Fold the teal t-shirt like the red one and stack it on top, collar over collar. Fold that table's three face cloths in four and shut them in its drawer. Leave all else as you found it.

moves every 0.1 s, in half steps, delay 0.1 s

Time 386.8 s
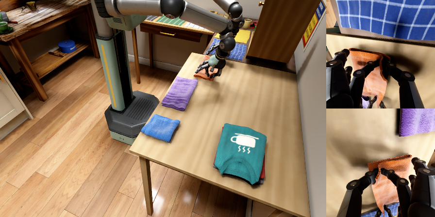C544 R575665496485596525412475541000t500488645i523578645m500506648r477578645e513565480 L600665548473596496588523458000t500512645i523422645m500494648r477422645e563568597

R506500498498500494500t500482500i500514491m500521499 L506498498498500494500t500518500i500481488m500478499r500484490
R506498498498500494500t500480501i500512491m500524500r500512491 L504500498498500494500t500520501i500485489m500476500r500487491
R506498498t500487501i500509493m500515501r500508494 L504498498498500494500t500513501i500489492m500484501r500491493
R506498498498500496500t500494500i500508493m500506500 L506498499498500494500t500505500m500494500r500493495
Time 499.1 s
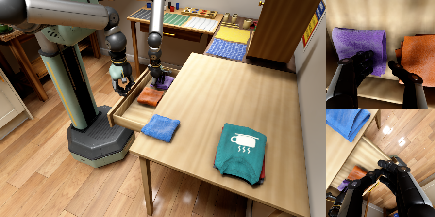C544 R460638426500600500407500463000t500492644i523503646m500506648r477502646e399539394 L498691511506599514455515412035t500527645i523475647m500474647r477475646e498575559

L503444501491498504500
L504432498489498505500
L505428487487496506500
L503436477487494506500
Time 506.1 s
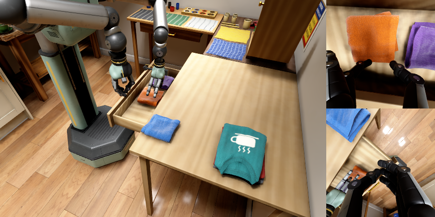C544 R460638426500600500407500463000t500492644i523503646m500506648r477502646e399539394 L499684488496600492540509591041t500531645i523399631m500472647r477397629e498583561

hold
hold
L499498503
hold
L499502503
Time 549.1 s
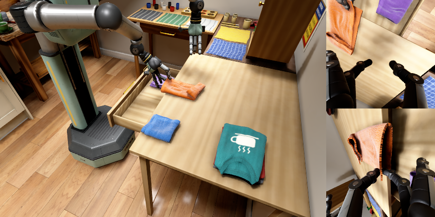C544 R513664487573564475442576529000t500491646i523586642m500509648r477587642e451567450 L551638521503598480506520598040t500530645i523399631m500472647r477398629e495548586

R508498514
R508504514
R507508512e502522504
R503508507e502526495
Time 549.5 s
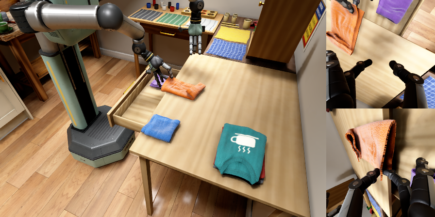C544 R515664490573564475442576529000t500491646i523586642m500509648r477587641e451568453 L551638521503598480506520598040t500530645i523399631m500472647r477398629e495548586

R501506502e500522491
R500502500e498512494
hold
hold
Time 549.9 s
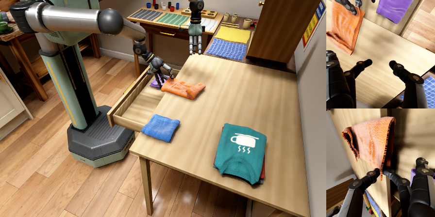C544 R516666491573564475442576529000t500491646i523586642m500509648r477587641e451572452 L551638521503598480506520598040t500530645i523399631m500472647r477398629e495548586

hold
R496500502
R500500504
R501500506
R501500506
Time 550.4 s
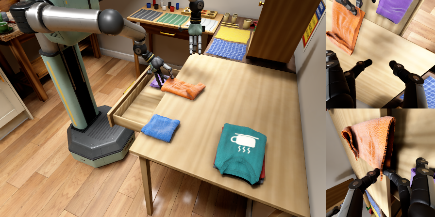C544 R516666492573564475442576529000t500491646i523586642m500509648r477587641e451573452 L551638521503598480506520598040t500530645i523399631m500472647r477398629e495548586

hold
hold
L495498498
hold
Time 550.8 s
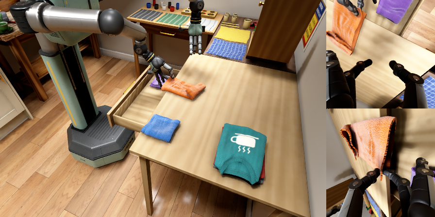C544 R516666493573564475442576529000t500491646i523586642m500509648r477587641e452573453 L551638521503598480506520598040t500530645i523399631m500472647r477398629e495548586

Rt500525486i500501499m500464477
R499498498t500512493i500505497m500478487r500504497
R501496497t500486499i500512492m500508498r500511492
R503494497t500473499i500513490m500530499
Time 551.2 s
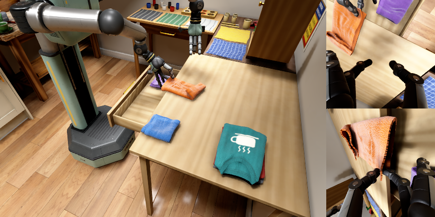C544 R517666492573564475442576529001t500491646i523589640m500509647r477588641e452573453 L551638521503598480506520598040t500530645i523399631m500472647r477398629e495548586

R501494497t500466499i500508494m500535499
R499494498i500505496m500528500
R497494499t500485499i500504496m500512499r500504496
R494494501i500504496m500503500r500504496
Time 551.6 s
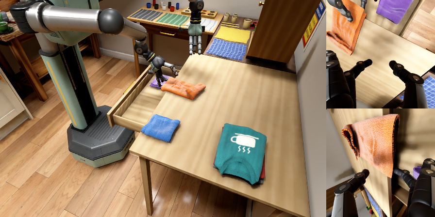C544 R517665492573564475442576529062t500461645i523598633m500540646r477598634e451573452 L551638521503598480506520598040t500530645i523399631m500472647r477398629e495548586

R490496502t500498500i500504496
R488496503i500507494
R486496504
R486496504i500504496r500504497
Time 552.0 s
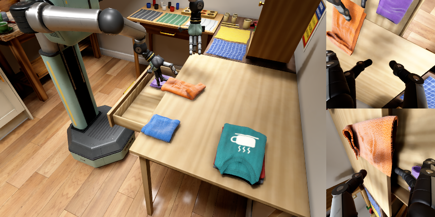C544 R516665493573564476442576529067t500457645i523600632m500542646r477597634e451572452 L551638521503598480506520598040t500530645i523399631m500472647r477398629e495548586

R483498501
R480498498
R476496495i500501499r500504496
R474494490
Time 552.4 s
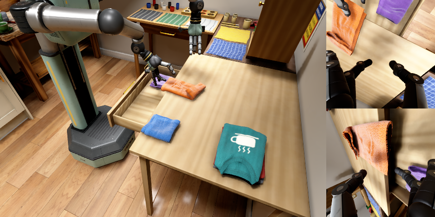C544 R512665493573564476442576529067t500457645i523602629m500541646r477599632e451573452 L551638521503598480506520598040t500530645i523399631m500472647r477398629e495548586

R470492487r500504497
R471492484
R473492479
R477492477r500501499
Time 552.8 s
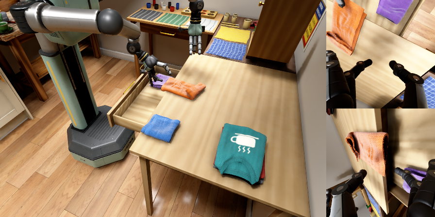C544 R507663490573564476442576529067t500457645i523603629m500541646r477602630e451572450 L551638521503598480506520598040t500530645i523399631m500472647r477398629e495548586

R482492477
R484492479
R488494481
R493496490
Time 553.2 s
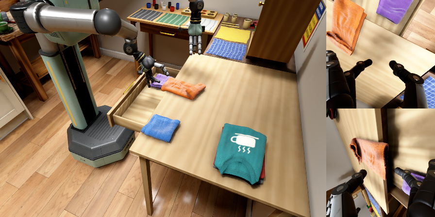C544 R504662486573564476442576529067t500457645i523603629m500541646r477602629e450570445 L551638521503598480506520598040t500530645i523399631m500472647r477398629e495548586

hold
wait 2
Rt500498501i500498502m500501501r500499501
Rt500490503i500492507m500509502r500492506
Rt500482503i500482513m500521502r500482512
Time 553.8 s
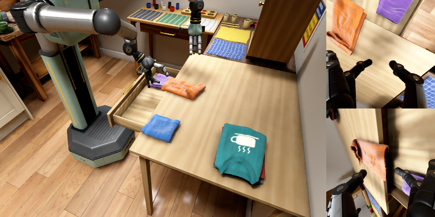C544 R503662484573564475442576529067t500457645i523603629m500542647r477602629e450570444 L551638521503598480506520598040t500530645i523399631m500472647r477398629e495548586

Rt500473500i500476515m500524500r500478514
Rt500476498i500478512m500523498r500479512
Rm500515498
hold
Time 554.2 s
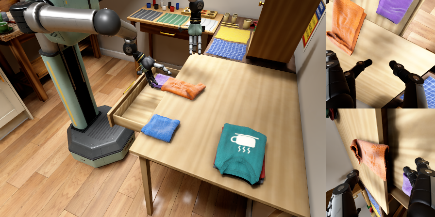C544 R503662484573564475442576529115t500433647i523580644m500566648r477582643e450570444 L551638521503598480506520598040t500530645i523399631m500472647r477398629e495548586

Rt500495499r500497501
Rt500497499
Rt500503500i500496500m500496500r500496500
R500502500499504503500t500508500i500493500m500493500r500493500
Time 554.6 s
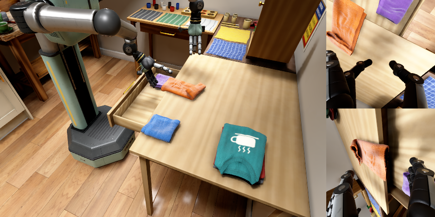C544 R503662484573564475442576529126t500425645i523574647m500574647r477574647e450570444 L551638521503598480506520598040t500530645i523399631m500472647r477398629e495548586

R504508500500508504500t500510500i500490500m500490500r500490500e505502517
R507512501498510505500t500510499i500490499m500490499r500490499e506498530
R510512502498512505500t500509499i500490499m500490499r500490499e509500535
R510512502499514507500t500507500i500490500m500490500r500490500e507500536
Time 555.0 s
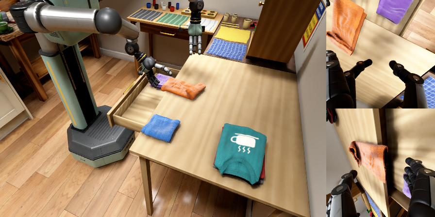C544 R505664484570566471442575531112t500435645i523563647m500564647r477563647e451570448 L551638521503598480506520598040t500530645i523399631m500472647r477398629e495547586

R509512500499516507500t500506500i500489500m500490500r500489500e505508533
R511510500497516508500t500506500i500489500m500489500r500488500e505516531
R510512498498512505500t500507500i500488500m500489500r500488500e501516522
R507514497t500508499i500495500m500490500r500495500e502512510
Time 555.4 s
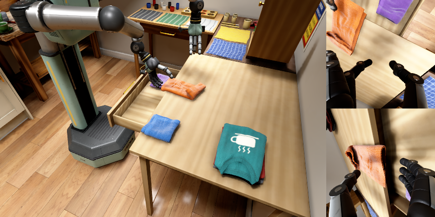C544 R507667485562569463441572536092t500442645i523551646m500551647r477551646e452571456 L551638521503598479506520598040t500530645i523399631m500472647r477398629e495548586

R508512494t500508499i500495500m500495500r500495500
R508510492t500509500i500496500m500496500r500496500
R512506493t500506500i500499500m500499500r500499500
R514502492i500496500m500495500r500496500
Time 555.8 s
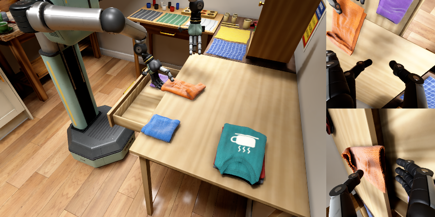C544 R510670484561569461442572537075t500450645i523543646m500543647r477543646e452573457 L551638521503598480506520598040t500530645i523399631m500472647r477398629e495547586

R514498492t500499500i500498500m500499500r500499500
R514498492t500502500
R513496490m500499500r500499500
R513494490t500510500i500495500m500495500r500495500
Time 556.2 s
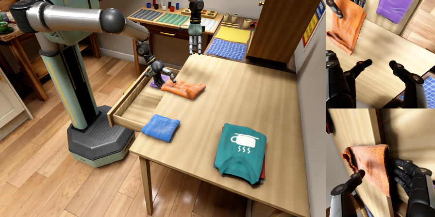C544 R513670482561569461442572537070t500453645i523541646m500541647r477541646e452574456 L551638521503598480506520598040t500530645i523399631m500472647r477398629e495547586

R511490491t500501500i500500501m500501500r500500501
R508486492t500501500i500499500m500499500r500499500
R505482496t500499500i500502500m500503500r500502500
R501480497
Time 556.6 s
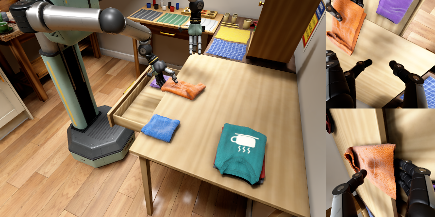C544 R516669480561569461442572537065t500457645i523540647m500539647r477540647e452572455 L551638521503598480506520598040t500530645i523399631m500472647r477398629e495547586

R497482499
R497486499
R497490499
hold
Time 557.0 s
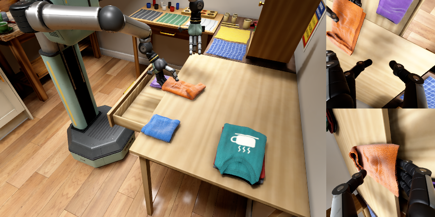C544 R517665480561569461442572538066t500457645i523541647m500541647r477541647e452570454 L551638521503598480506520598040t500530645i523399631m500472647r477398629e495547586

hold
hold
R496500502t500503500i500497500m500497500r500497500
R494500502t500507500i500493500m500493500r500493500
R492500501t500510500i500490500m500490500r500490500
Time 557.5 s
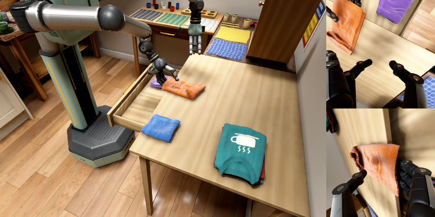C544 R517665480561569461442572538064t500458645i523540647m500540647r477540647e452570454 L551638521503598480506520598040t500530645i523399631m500472647r477398629e495547586

R492500501t500512500i500488500m500488500r500488500
R493502503t500512500i500488500m500488500r500488500
R493502503t500512500i500488500m500488500r500488500
R492500501t500512500i500488500m500488500r500488500
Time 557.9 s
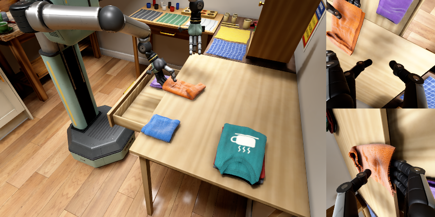C544 R516666481561569461442572538043t500468645i523528647m500529647r477528647e452570454 L551638521503598480506520598040t500530645i523399631m500472647r477398629e495547586

R492500501t500513500i500488500m500488500r500488500
R494500501t500513500i500489500m500489500r500501500
R493500503t500507498i500496499m500496499r500496499
R493500503t500501500i500499500m500499500r500497500
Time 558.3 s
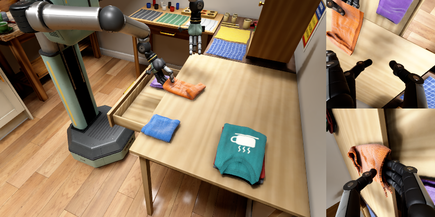C544 R514666481561569461442572538013t500483645i523514647m500514647r477518647e452571455 L551638521503598480506520598040t500530645i523399631m500472647r477398629e495547586

R492500501t500502500i500497500m500497500r500494500
R492502501t500503500i500497500r500495500
Rt500505498m500497499r500498499
R494502501t500511496i500494498m500494498r500494498
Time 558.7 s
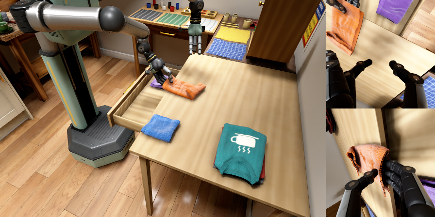C544 R513667482561569461442572537008t500486645i523511647m500511647r477513647e452571455 L551638521503598480506520598040t500530645i523399631m500472647r477398629e495547586

R494502501t500514494i500493497m500492497r500493497
R493502503t500511496m500494498r500495498
R493502503t500508496i500498499
R494502501t500506497m500495498
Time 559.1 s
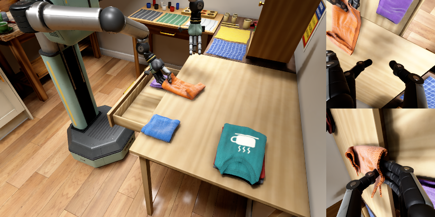C544 R513668483561569461442572538004t500490644i523506644m500511646r477508644e452572456 L551638521503598480506520598040t500530645i523399631m500472647r477398629e495547586

R494502501t500505498i500501501m500495499r500501501
R494502502t500504499
R494502502t500503499i500502501m500496499
hold
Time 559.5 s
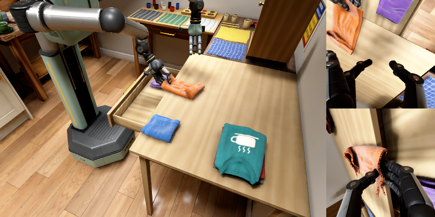C544 R512669483561569461442572538005t500489644i523507645m500511647r477509645e452573456 L551638521503598480506520598040t500530645i523399631m500472647r477398629e495547586

Rt500503499r500501500
Rt500502499m500497499
Rt500501500i500501501r500501501
Rr500501501
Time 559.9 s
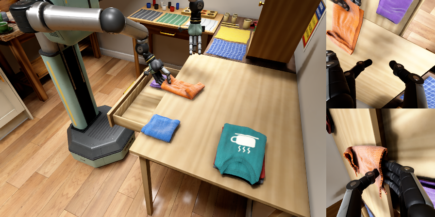C544 R512669483561569461442572538005t500489644i523508646m500512647r477509646e452573456 L551638521503598480506520598040t500530645i523399631m500472647r477398629e495547586

Rt500501500
Rt500501500
Rt500503499i500503500m500493497r500501500
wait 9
R499486498502500506500
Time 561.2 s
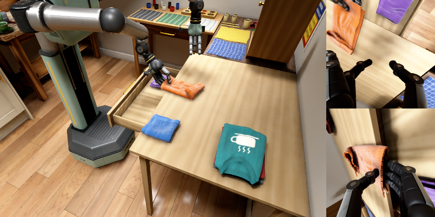C544 R512669483561569461442572537005t500489645i523512646m500511647r477511647e452573456 L551638521503598480506520598040t500530645i523399631m500472647r477398629e495547586

R501470497507500510500
R504454494511500515500
R504446494512500517500e493448473
R506440493512500519500e489434481
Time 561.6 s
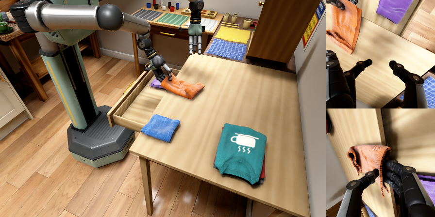C544 R513662483554576465436565541005t500489645i523512646m500511647r477511647e451568452 L551638521503598480506520598040t500530645i523399631m500472647r477398629e495547586

R507440495512498519500e489446479
R508440494513498520500e486458473
R508442492513498520500e488466477
R508442492513498520500e487456490
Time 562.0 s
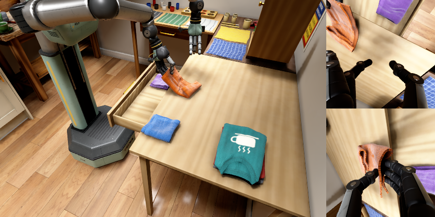C544 R514649482543586473427550546005t500489645i523512646m500511647r477511647e448556447 L551638521503598480506520598040t500530645i523399631m500472647r477398629e495548586

R508440492511500521500e487452501
R504440494511500521500e487452510
R500440496513498520500e489458509
R498438496512498519500e490468507
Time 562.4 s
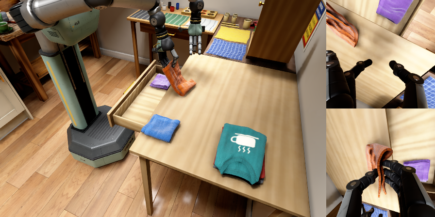C544 R516637481529594482420534549005t500489644i523512646m500511647r477511647e445545446 L551638521503598480506520598040t500530645i523399631m500472647r477398629e495548586

R494440496512500517500e490468511
R488442498511500515500e487462516 L497498499
R485442500509500516500e490468517
R480444500510500518500e489468520
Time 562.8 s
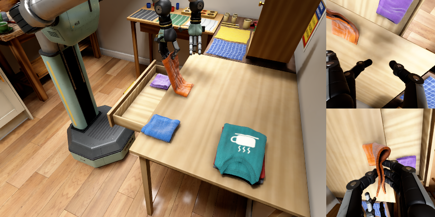C544 R514625480517598490416520551005t500489644i523512646m500511647r477511647e442537447 L551638521503598480506520598040t500530645i523399631m500472647r477398629e495548586

R478446499512502517500e488468518
R473448499507506512500e486470513
R468450501506510508500e482466508
R460456502506512508500e480470500
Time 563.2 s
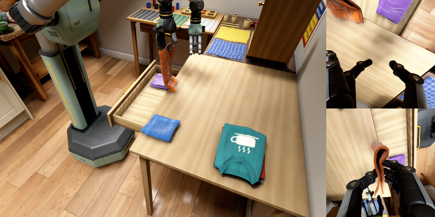C544 R509613481506600496416507554005t500489644i523512646m500511647r477511647e439529450 L551638521503598480506520598040t500530645i523399631m500472647r477398629e495547586

R455462502505512507500e478470494
R457474501505516507500e478476490
R460486498504520505500e485486485
R466494497502522504500e494498481
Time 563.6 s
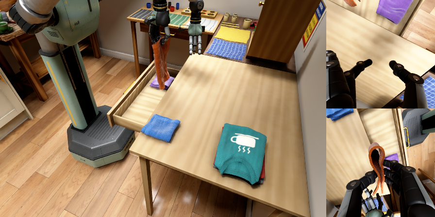C544 R502607482502600499421502562004t500489644i523512646m500511647r477511647e433521447 L551638521503598480506520598040t500530645i523399631m500472647r477398629e495548586

R472498497501524502500e498504481
R475502498500526500500e499504483
R473502499500528500500e494498485
R473500499500528500500e489492490
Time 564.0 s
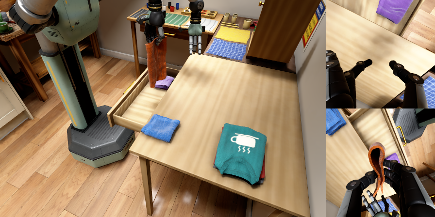C544 R495606481500600500436500577004t500489645i523512646m500511647r477511647e431521442 L551638521503598480506520598040t500530645i523399631m500472647r477398629e495548586

R472500497500526500500e490496487
R473504494501526502500e495504483
R475504493501526502500
R478504494500526500500
